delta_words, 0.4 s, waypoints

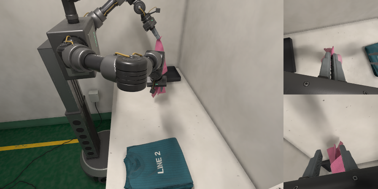R 82 542 741, 10 91 41, -99 7 10, 41. L 100 301 1007, 56 82 -14, -32 5 -95, 4. Base. Camera 875, -2 61 79, 100 3 0

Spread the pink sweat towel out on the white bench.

R right 1 away 2 tipaway 0 L away 3 tipaway 0 close 4 B500500484
